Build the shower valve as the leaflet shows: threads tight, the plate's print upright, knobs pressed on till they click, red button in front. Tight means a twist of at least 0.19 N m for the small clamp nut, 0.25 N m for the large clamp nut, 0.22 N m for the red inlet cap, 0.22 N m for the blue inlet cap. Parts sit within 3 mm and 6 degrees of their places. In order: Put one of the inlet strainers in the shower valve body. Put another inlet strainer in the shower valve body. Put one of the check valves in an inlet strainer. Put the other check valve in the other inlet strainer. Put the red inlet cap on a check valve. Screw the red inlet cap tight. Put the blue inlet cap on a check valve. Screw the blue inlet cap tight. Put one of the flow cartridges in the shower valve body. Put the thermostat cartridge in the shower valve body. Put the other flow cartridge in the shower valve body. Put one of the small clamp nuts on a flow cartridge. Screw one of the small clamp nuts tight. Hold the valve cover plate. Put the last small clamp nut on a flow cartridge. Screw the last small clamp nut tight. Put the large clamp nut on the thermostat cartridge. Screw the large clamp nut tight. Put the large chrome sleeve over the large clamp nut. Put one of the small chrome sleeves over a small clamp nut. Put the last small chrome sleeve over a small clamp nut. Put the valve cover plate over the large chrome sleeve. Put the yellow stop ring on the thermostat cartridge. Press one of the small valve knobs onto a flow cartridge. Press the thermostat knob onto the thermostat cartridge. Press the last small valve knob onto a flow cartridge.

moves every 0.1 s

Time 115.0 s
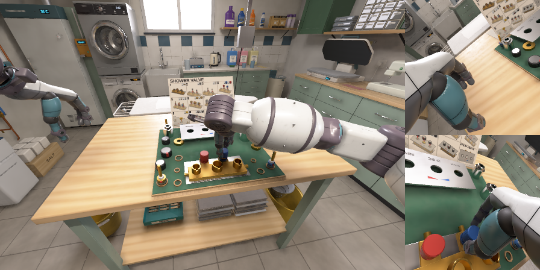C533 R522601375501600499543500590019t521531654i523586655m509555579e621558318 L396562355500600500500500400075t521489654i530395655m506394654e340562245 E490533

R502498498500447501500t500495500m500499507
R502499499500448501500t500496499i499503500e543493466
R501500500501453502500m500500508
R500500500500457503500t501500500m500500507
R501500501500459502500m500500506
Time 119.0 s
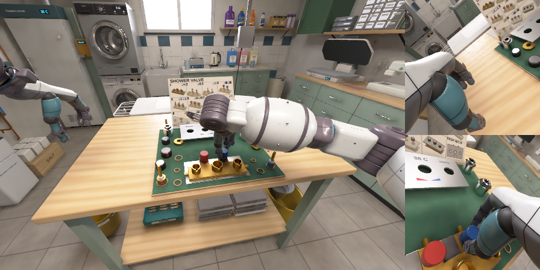C533 R522600375500600500560500580019t521531654i523585655m509556579e616560321 L396562355500600500500500400075t521489654i530395655m506394654e340562245 E490533

R501500500499455500500t500497500i500503500e541490474
R501499499500447500500t500494500i499505500m500499504
R501498498500447501500i499504500m500500507
R501499499500451502500t500497500m500500507e536494469
R501500500500455502500t501500500m500500508
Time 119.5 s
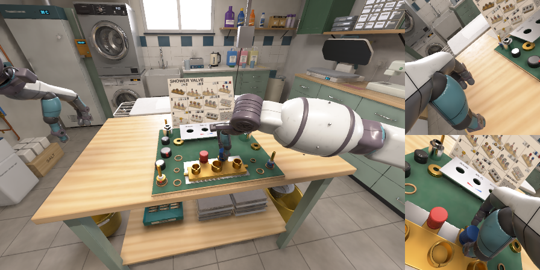C533 R522600375502600499475501597026t521525654i522590655m509555585e635556307 L395562355500600500500500400075t521489654i530395655m506394654e339562245 E490533

R501500500500458502500m500500507
R501500500500461502500m499499506
R501500501500463502500m499500503
R500500501499463502500m500500502e500499500
R500501501499463501500m500500501
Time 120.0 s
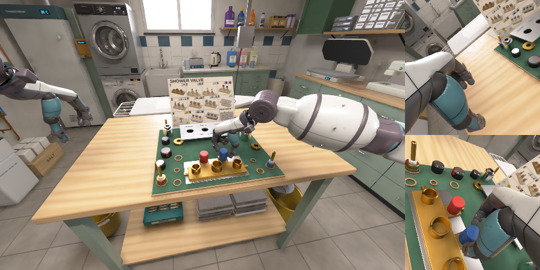C533 R522600375501600500417501555026t522526654i522590655m508555592e640555302 L396562355500600500500500400075t521489654i530395655m506394654e339562245 E490533

R500500501499464501500
R500501500499462500500e483515514
R500500501499457500500e472530520
R500501501499455500500t499503500i500497500e464535524
R499502500499459500500t500506500i501494500
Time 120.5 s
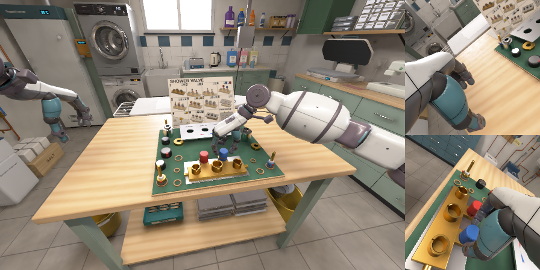C533 R523600375500600501402500483025t522526654i522590655m508554593e629566310 L396562355500600500500500400075t521489654i530395655m506394654e339562245 E490533

R499501500499466500500t500506500
R499499500499481499500t500506500i501494500
R499499499499495499500t500505499i500494499m500500499
R500500499499504499500t500511497i501488497m500500496
R501500500499510500500t501512497i502488497
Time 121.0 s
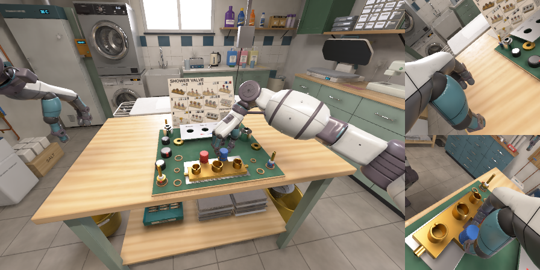C533 R522600375500600500410500456016t521533653i523584655m508554592e622568315 L396562355500600500500500400075t521489654i530395655m506394654e340562245 E490533

R501499500500526500500t502510497i502491497m500500496
R500499500500541500500t502511498i501489498m500500496
R501498499501545500500m500500496e534490474
R501498499501543501500t502515497i501485497m500500496
R500498499501541501500t502513497i502485497m500500496
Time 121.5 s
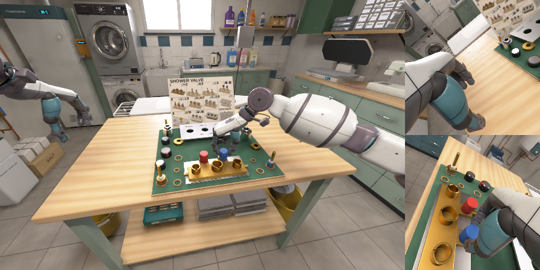C533 R522601375501600499402502522015t521534653i523584655m509555585e635565305 L396562355500600500500500400075t521489654i530395655m506394654e339562245 E490533

R499498500501540501500t502510497i502488497m500500496
R499498500501540501500t501508498i501491498m500500496e509501491
R500498499501540501500t501505499i500495499m500501497
R500498499501540500500i500496499m500501499
R499498500501540500500t502505499m500500501
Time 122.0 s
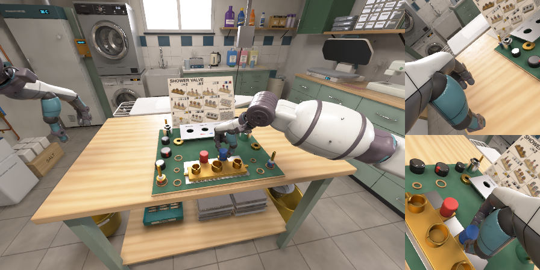C533 R522601375500600499444501583016t521533653i523584655m509555580e638565302 L396562355500600500500500400075t521489654i530395655m506394654e339562245 E490533

R499498500501543500500m500500503
R499499500501547499500t502505499i501496499e472505524
R499499500500551499500t502506499i501495499m500500502
R499498500500553499500t502508499i501493499m500500499
R498499500500548498500t501505499i500496499m500500499e453505532
